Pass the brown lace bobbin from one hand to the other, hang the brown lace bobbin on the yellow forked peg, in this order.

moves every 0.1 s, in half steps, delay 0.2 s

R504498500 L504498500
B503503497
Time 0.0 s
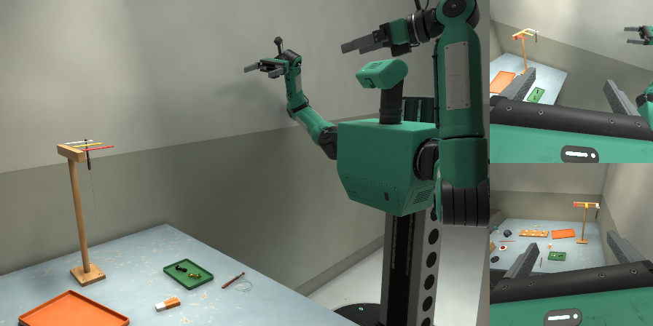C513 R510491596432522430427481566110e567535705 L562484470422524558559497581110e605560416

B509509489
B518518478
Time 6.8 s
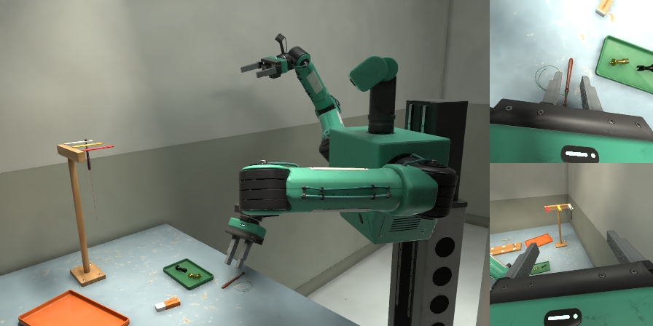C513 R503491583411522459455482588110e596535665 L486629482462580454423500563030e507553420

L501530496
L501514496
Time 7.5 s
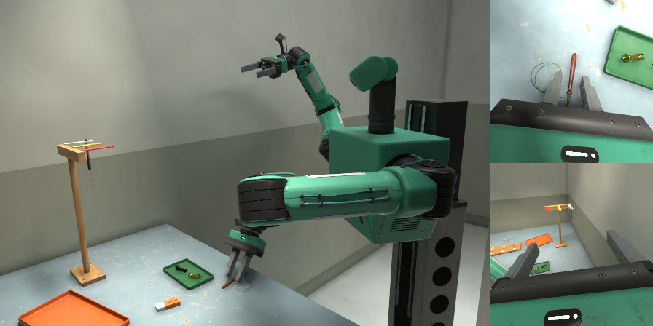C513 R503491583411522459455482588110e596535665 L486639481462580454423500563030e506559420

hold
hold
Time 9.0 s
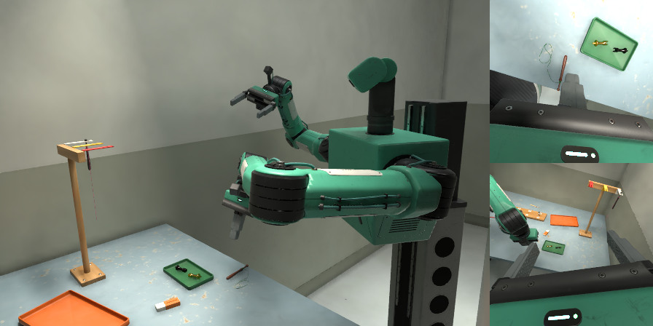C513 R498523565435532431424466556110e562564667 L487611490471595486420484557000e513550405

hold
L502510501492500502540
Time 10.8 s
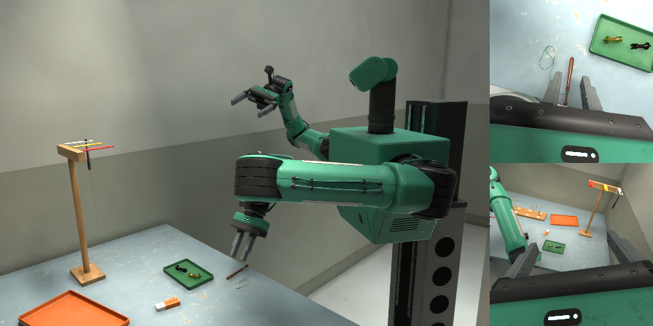C513 R498523565435533432424466556110e563563668 L489631493462580454423500564030e505551433

L498532494
L499516496
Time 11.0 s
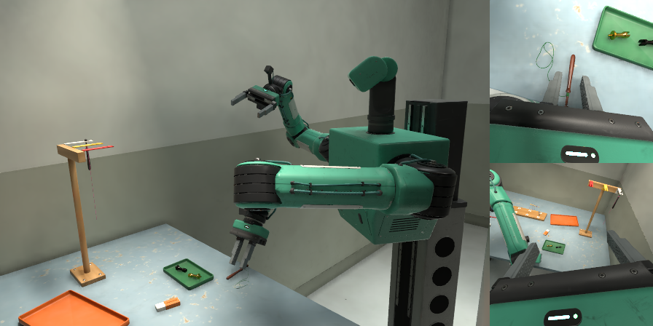C513 R498523565435533432424466556110e563563668 L489637492462580454423500564030e504554433

hold
hold
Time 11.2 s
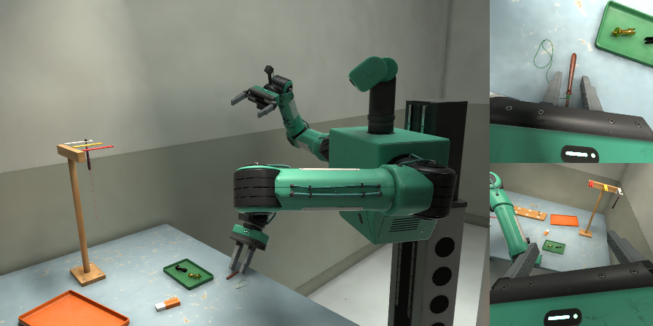C513 R498523565435533432424466556110e563563668 L488640492462580454423500564030e504557433

L503500497502500499470
hold
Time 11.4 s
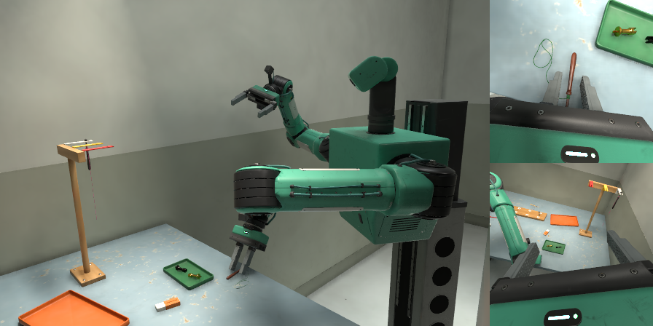C513 R498523565435533432424466556110e563563668 L488640492462580454423500564030e504557433

L502500499
L500500500
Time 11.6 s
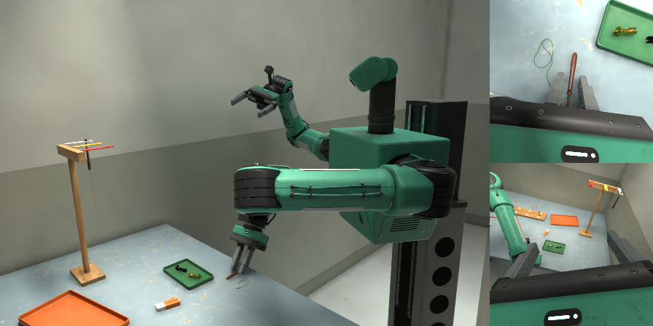C513 R498523565435533432424466556110e563563668 L489640492462580454423500564011e504557433

hold
hold
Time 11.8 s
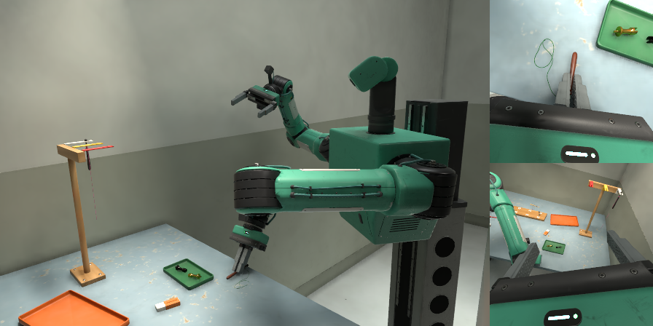C513 R498523565435533432424466556110e563563668 L488640492462580454423500564006e504557432

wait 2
R501508489502496499500 L502470499502500499500
R499520482504492501500e487512497 L502438499508498498500
R500528475506488500500e461530494 L502408501518498497500
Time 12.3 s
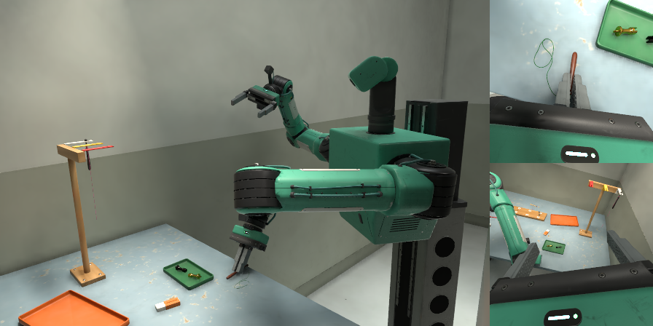C513 R498523565435533432424466556110e563563668 L488640492462580454423500564006e504557433

R499534471506486500500e446542485 L503400505526498495500
R498540468508484500500e450538484 L504406515533496491500
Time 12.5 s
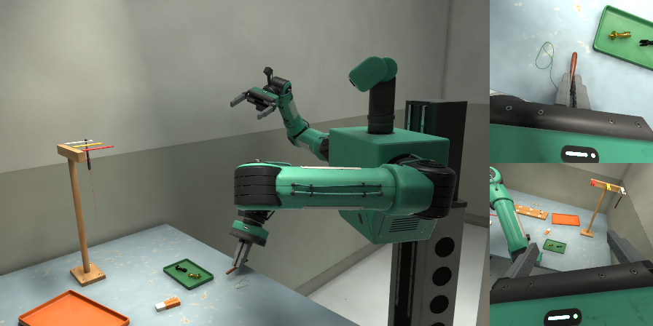C513 R498525563437534430423465553110e563563668 L488634492462581456423499564006e505554430

R499546465510482497500e455536485 L506420523537496490500
R497544466510482499500 L505432528539496490500
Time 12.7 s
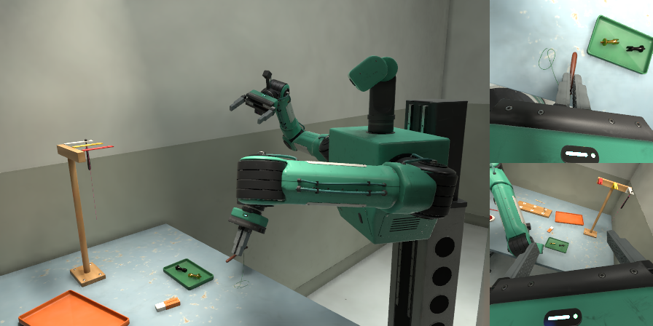C513 R497529560440535428420464548110e557567666 L488623493464586463422494563006e506549424

R497546464508482500460 L508440529539496490500
R497548464508480500460 L508444531539496490500
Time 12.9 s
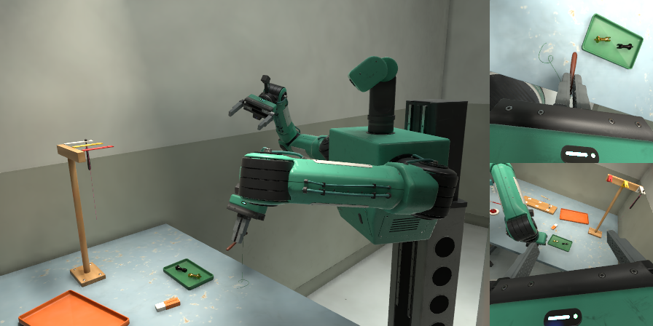C513 R497534557445538426417463542110e553571665 L489615495468591475421489561006e508546418

R497548464510480497460 L507442533539496492500
R497546466510482499465 L507442533537496492500
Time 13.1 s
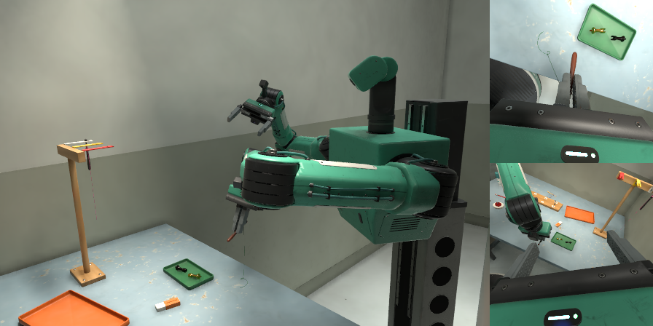C513 R496537554449540424415462537110e549574663 L489610498471594484420485558006e510547413

R497546466508482500500 L507442533537496490500e511506470
R500548467508482500500 L509440535539496490500e510510475
